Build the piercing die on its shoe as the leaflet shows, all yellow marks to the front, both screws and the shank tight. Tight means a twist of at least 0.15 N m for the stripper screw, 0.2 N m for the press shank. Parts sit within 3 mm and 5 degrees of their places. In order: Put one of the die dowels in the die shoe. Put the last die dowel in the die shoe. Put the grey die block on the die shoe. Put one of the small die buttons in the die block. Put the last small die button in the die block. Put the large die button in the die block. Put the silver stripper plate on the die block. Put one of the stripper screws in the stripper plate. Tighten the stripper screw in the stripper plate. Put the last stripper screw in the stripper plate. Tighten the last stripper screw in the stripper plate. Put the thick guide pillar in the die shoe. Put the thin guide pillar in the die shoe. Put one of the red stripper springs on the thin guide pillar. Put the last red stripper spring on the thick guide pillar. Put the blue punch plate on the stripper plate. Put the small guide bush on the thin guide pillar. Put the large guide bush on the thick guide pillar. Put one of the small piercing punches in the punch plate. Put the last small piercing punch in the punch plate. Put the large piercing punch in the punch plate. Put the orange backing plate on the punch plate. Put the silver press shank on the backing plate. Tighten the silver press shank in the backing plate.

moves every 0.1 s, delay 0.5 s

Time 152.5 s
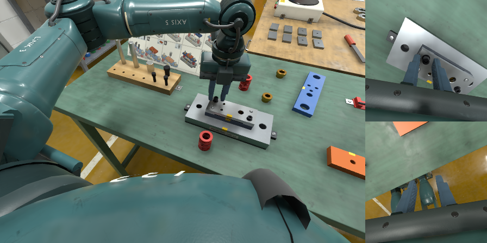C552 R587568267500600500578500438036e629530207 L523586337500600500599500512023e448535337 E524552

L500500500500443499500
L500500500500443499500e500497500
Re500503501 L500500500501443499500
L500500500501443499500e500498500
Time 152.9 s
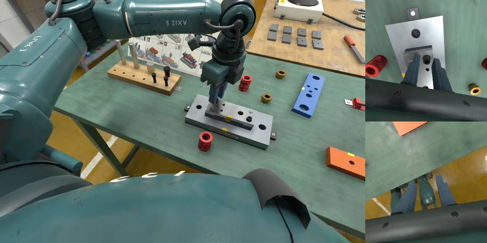C552 R587569266500600500578500438036e629531206 L523586337499600501555500584023e448535337 E524552

L500500500500443499500
L500500500500443499500
L500501500500443499500
L500500500500444499500e500496499
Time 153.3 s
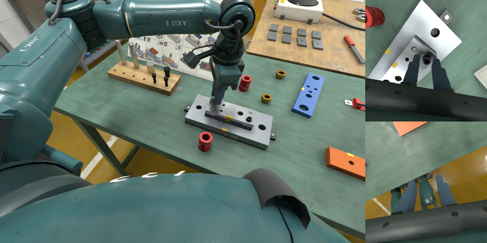C552 R587569267500600500578500438036e629531207 L523586337500600500472500596023e448535337 E524552

L500500500500443500500
L500499500500443500500
L500499500500443499500
L500501500500443499500
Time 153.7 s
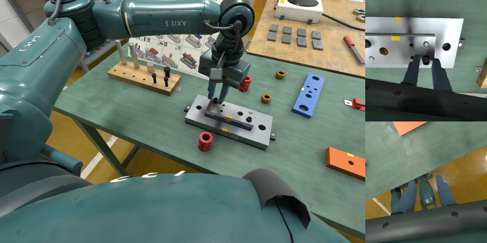C552 R587569266500600500578500438036e629531206 L523587337500600500408500540023e448535337 E524552

L500501500500445499500
L500500500500454500500
L500499500500466500477
L500500500500481500500
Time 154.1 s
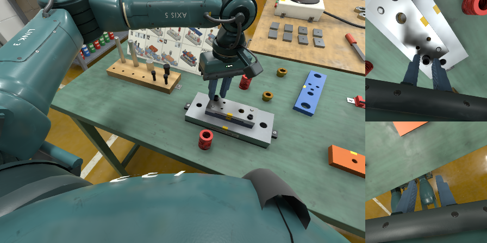C552 R587566267500600500578500437036e629530207 L523584337500600500410500456023e448531337 E524552

L500500500
hold
hold
hold
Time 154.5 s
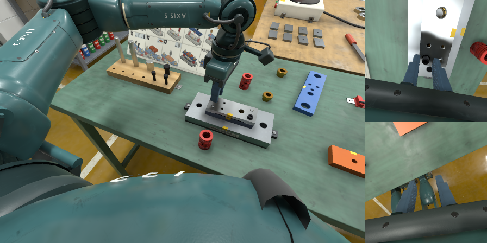C552 R587567266500600500578500438036e629530207 L523584337500600500459500409018e448531337 E524552

L500500499500514500500
L500500499500529500500
L500500499500542501500
L500500499500552501500
L500500499499556501500
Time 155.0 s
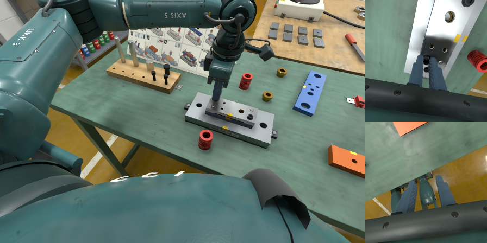C552 R587567266500600500578500438036e629530207 L523584337500600500464500407012e448531337 E524552

L500500499499557501500
L500500499500558501500
L500500499500557501500
L500500499499557501500
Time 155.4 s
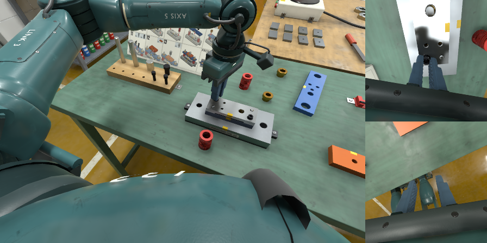C552 R587567266500600500578500438036e629530207 L523584337500600500418500443012e448532337 E524552

L500500499499557501500
L500500499500557501500
L500500499500557501500
L500500499500557501500e501499500
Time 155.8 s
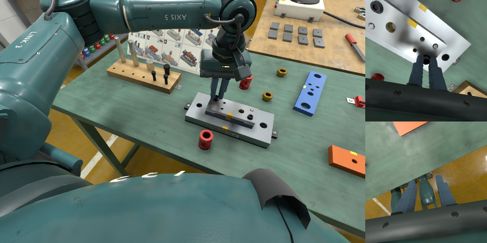C552 R587567266500600500578500438036e629530207 L523584337500600500403500526012e448533337 E524552

L500500499500557501500
L500500499500557501500
L500500499500557501500
L500500499500557501500
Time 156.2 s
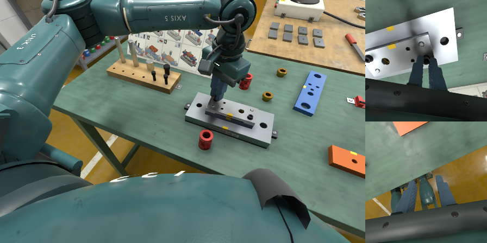C552 R587567266500600500578500438036e629530207 L523584337500600500457500590012e448534337 E524552

L500500499500557501500
L500500499500557501500
L500500499499557501500
L500500499499558502500
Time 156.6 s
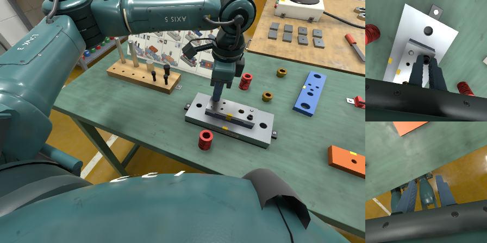C552 R587567266500600500578500438036e629530207 L522585337500600501541499591012e448534337 E524552

L500500499500557502500
L500500499500557501500
L500500499499557501500
L500500499499557502500
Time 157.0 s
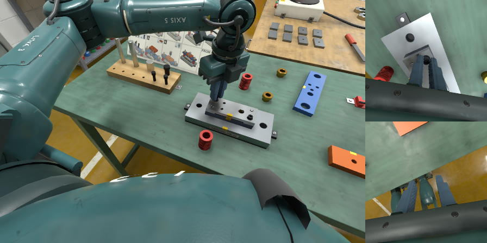C552 R587567266500600500578500438036e629530207 L523585337500600501596499527012e448535337 E524552

L500500499500555502500e501498500
L500500499500546501500
L500500499500534501500
L500500499500519501500
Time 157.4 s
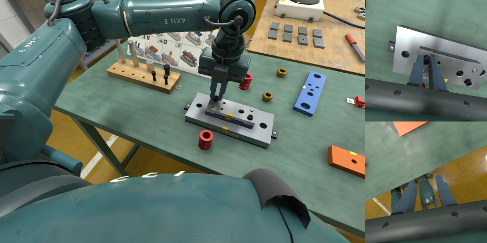C552 R587567266500600500578500438036e629530207 L523585337501600501583500444011e448535337 E524552

hold
hold
hold
L500500499500500500511
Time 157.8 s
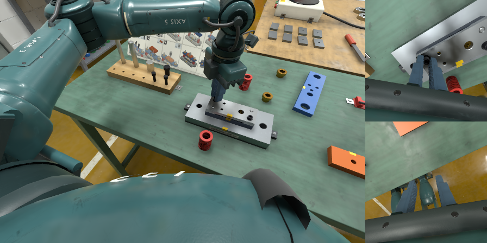C552 R587567266500600500578500438036e629530207 L523585337501600501528500404011e448536337 E524552

hold
hold
L500500500
L500500500500492500500
L500500500500480500500
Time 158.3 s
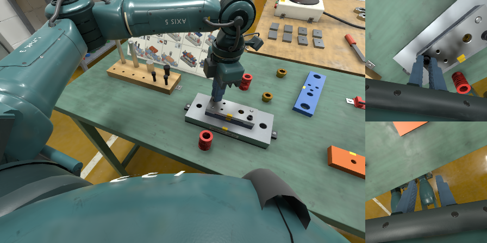C552 R587567266500600500578500438036e629530207 L523585337500600501522500402011e448536337 E524552

L500500500500466499500
L500500500500453499500
L500500500500446499500
L500500500500443499500e500497500
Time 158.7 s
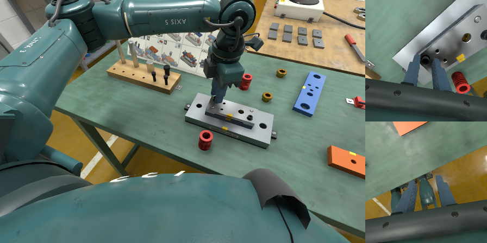C552 R587567266500600500578500438036e629530207 L523585337500600500523500403022e448536337 E524552

L500500500500443499500
L500500500500443499500
L500501500500443499500
L500500500500443499500
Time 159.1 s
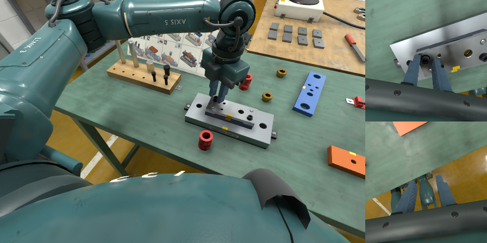C552 R587567266500600500578500438036e629530207 L523585337500600500573500432022e448536337 E524552

L500500500500443500500e500496499
L500500500500443500500
L500499500501443499500
L500498500501443499500
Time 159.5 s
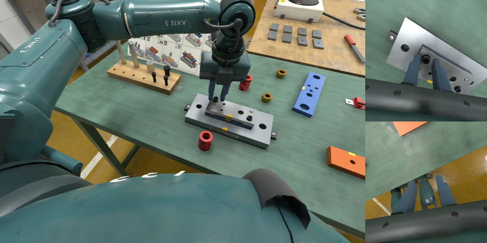C552 R587568267500600500578500438036e629531207 L523586337500600501599500512022e448536337 E524552

L499500500500443499500
L500501500500443499500
L500501500500443499500
L500500500500443499500
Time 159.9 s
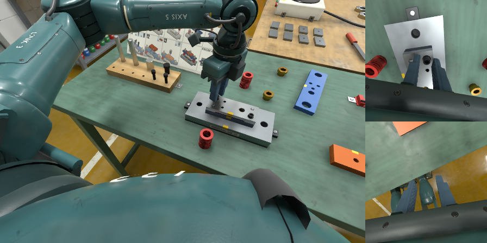C552 R587565266500600500578500438036e628530207 L523583337499600500555500583022e448532337 E524552

L500500500500444499500
L500500500501444500500
L500500500500443500500
L500500500500443499500e500495500
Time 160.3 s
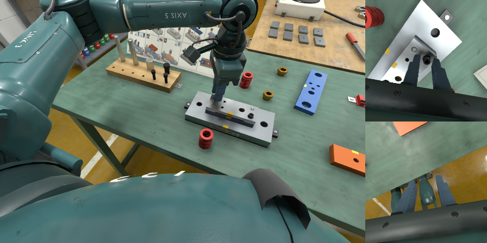C552 R587565266500600500578500438036e629530207 L523583337500600500471500596022e448532337 E524552

L500500500500443499500
L500500500501443499500
L500501500500443499500
L500500500500443499500
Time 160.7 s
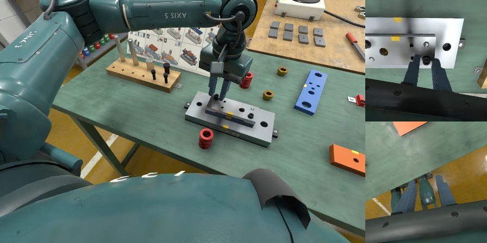C552 R587565266500600500578500438036e629530207 L523583337499600500409499541022e448532337 E524552

L500499500500449500500
L500500500500459500500
L500500500500473500477
L500500500500489500500
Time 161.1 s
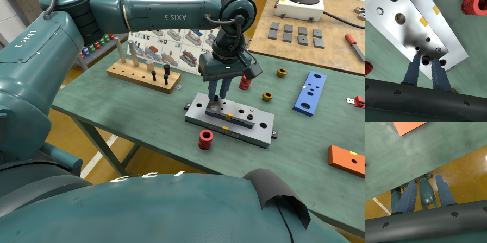C552 R587567266500600500578500438036e629530207 L523585337500600500410500456022e447532337 E524552

L500500500
hold
hold
hold
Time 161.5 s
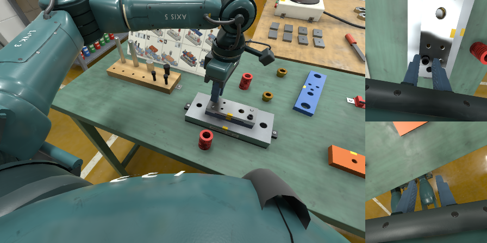C552 R587567266500600500578500438036e629530207 L523585337500600500459500409022e448532337 E524552

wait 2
L499500499500514500500
L499500499500529500500
L499500499500542501500
L499500499500552501500
L499500499500557501500
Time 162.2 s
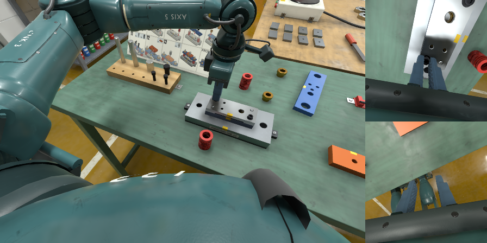C552 R587567266500600500578500438036e629530207 L523585337500600500464500407010e448532337 E524552

L499500499500558502500
L500500499500558502500e502499500
L500500499499558501500
L500500499499558501500
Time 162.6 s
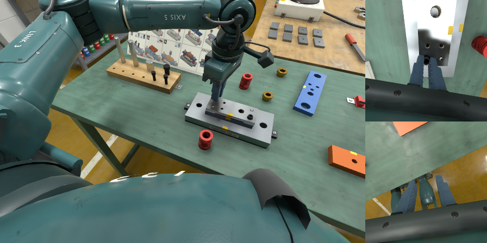C552 R587567266500600500578500438036e629530207 L523585337500600500425501434010e447532337 E524552

L500500499500558501500
L500500499500557501500
L500500499499557501500
L500500499499557501500
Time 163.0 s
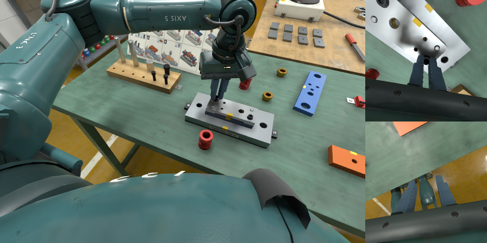C552 R587567267500600500578500438036e629530207 L523585337500600501401500515010e448533337 E524552

L500500499500557501500
L501500499500557501500
L501500499500557501500
L501500498500557501500e501499500
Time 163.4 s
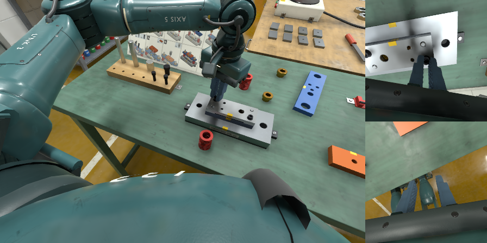C552 R587567266500600500578500438036e629530207 L522585337500600501448500585010e448534337 E524552

L501500498499557501500
L500500498499557501500
L500500498499558501500
L500500498499557501500
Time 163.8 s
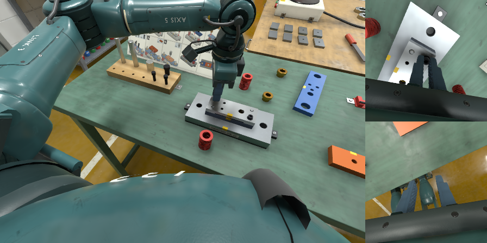C552 R587567266500600500578500438036e629530207 L522585337500600501531499595010e448535337 E524552

L500500498499557502500
L500500498499557502500
L500500498499557501500
L500500498500557501500
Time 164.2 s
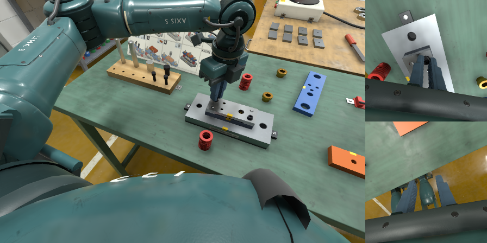C552 R587567266500600500578500438036e629530207 L522585337500600501593499537010e447535337 E524552

L500500498500555501500
L500500498499546502500
L499500498499534501500
L499500498500519501500
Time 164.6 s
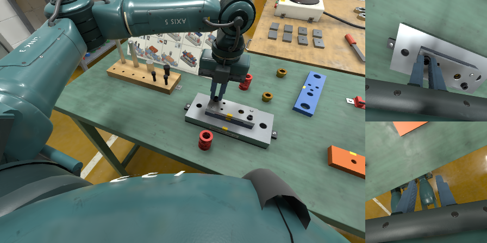C552 R587567266500600500578500438036e629530207 L523585337501600501588500453010e447536337 E524552

hold
hold
L500500500500500500500
hold
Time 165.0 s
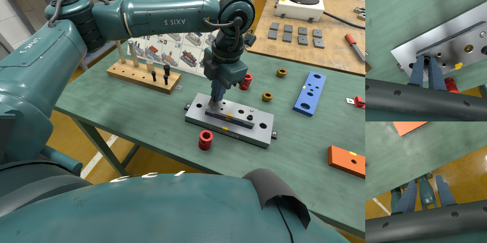C552 R587567266500600500578500438036e629530207 L523585337500600501533500405010e448536337 E524552

hold
hold
L500500500500500500513
hold
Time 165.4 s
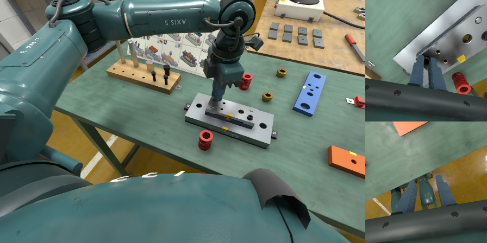C552 R587567266500600500578500438036e629530207 L523585337501600501522501402010e448536337 E524552

hold
hold
L500500500500499500500
L500500499500489500500
L499500498500476500500
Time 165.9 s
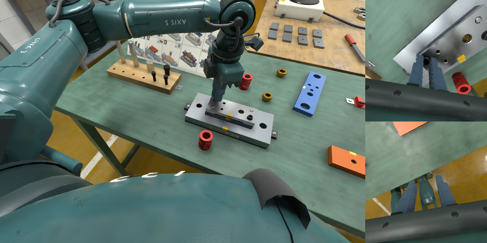C552 R587567266500600500578500438036e629530207 L523585337501600501522501402021e448536337 E524552

L499500499500461499500
L500500500500450499500
L500500500500445499500
L500500500500443499500
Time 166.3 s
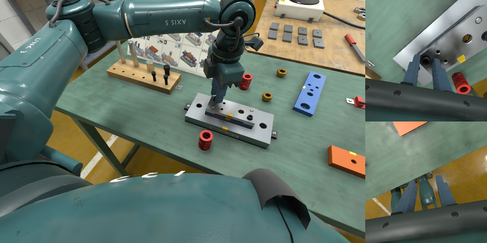C552 R587567266500600500578500438036e629530207 L523585337500600501528501404023e448536337 E524552

L500500500500443499500
L500500500500443499500
L500500500500443499500e500498500
L500500500500443499500
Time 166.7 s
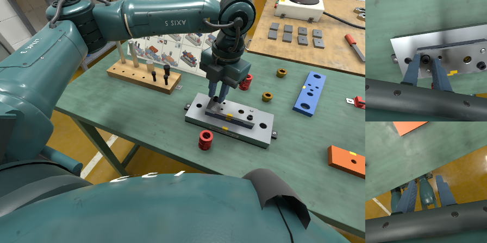C552 R587567266500600500578500438036e629530207 L523585337500600501577500436023e448536337 E524552

L500500500500444499500
L500500500500443499500
L500500500501443499500
L500500500501443499500
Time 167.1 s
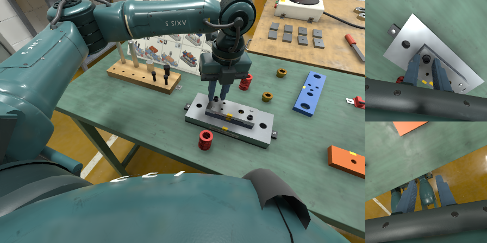C552 R587567267500600500578500438036e629530207 L523586336500600501596500529023e448537337 E524552

L500500500500443499500e500496499
L500500500500444499500
L500499500500443499500
L500499500500443499500
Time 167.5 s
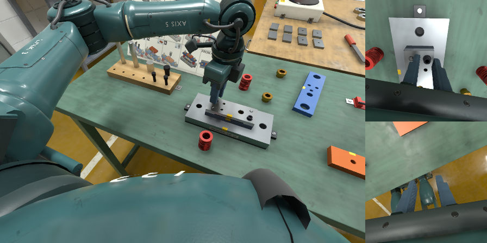C552 R587568266500600500578500438036e629530207 L523586337500600501540499592023e448537337 E524552

L500500500500443499500
L500501500500443499500
L500501500500443499500
L500500500500444499500
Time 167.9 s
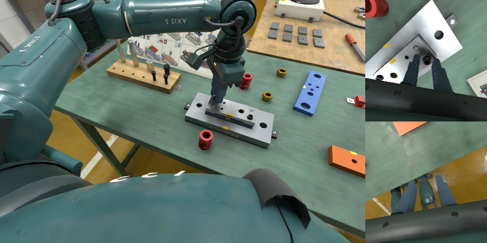C552 R587567266500600500578500438036e629530207 L523585336500600501456499590023e448535337 E524552

L500500500500443500500
L500500500500443500500
L500500499500444499500
L500500499500444499500
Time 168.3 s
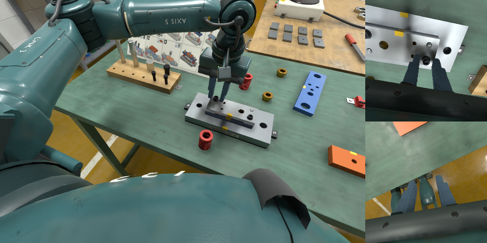C552 R587567266500600500578500438036e629530207 L523585337500600500403500524023e448536337 E524552

L500500500500452499500
L500500500500463500477e500497500
L500500500500478500500
hold
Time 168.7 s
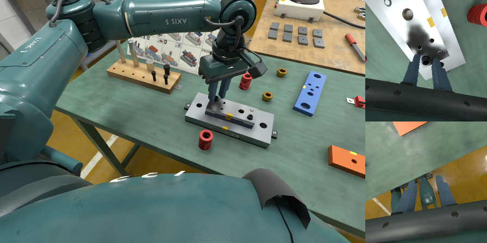C552 R587567266500600500578500438036e629530207 L523585336500600500419500442023e448536337 E524552

hold
hold
hold
L499500498500514501500
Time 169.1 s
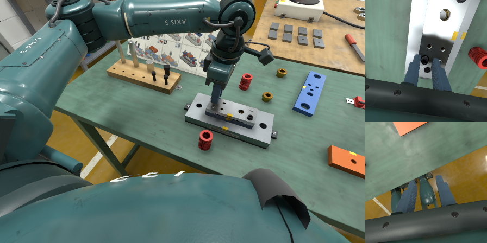C552 R587567267500600500578500438036e629530207 L523586337500600500463501407013e448536337 E524552

L499500498500529501500
L499500498499542501500
L499500498499553501500
L499500498499558501500
L499500499500558502500
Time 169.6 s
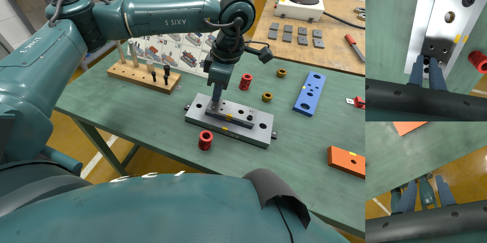C552 R587567266500600500578500438036e629530207 L523586337501600501461501408012e448536337 E524552

L499500499500558502500
L499500499499558501500
L500500499499558501500
L500500499500558502500
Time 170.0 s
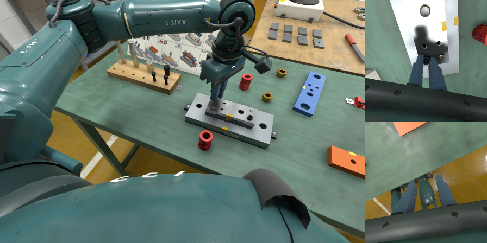C552 R587567266500600500578500438036e629530207 L523586337501600500412501452012e448536337 E524552

L500500499500558501500
L500500499500557501500
L500500499500557501500
L501500498500558501500
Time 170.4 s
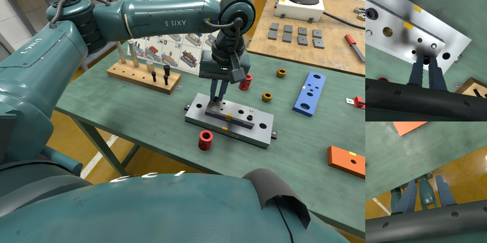C552 R587567266500600500578500438036e629530207 L522586337500600500407500536012e448537337 E524552

L501500498500558501500
L501500498500558501500
L501500498500558501500
L501500498499557501500e500498501
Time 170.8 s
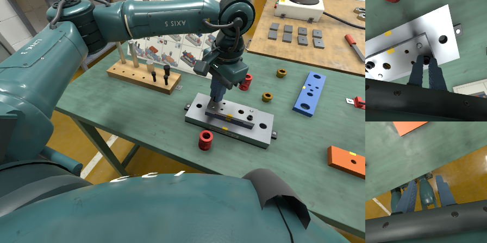C552 R587567266500600500578500438036e629530207 L522586337500600501467499594012e448537337 E524552

L500500497499557501500
L500500497499558501500
L500500497499558502500
L500500497499558502500
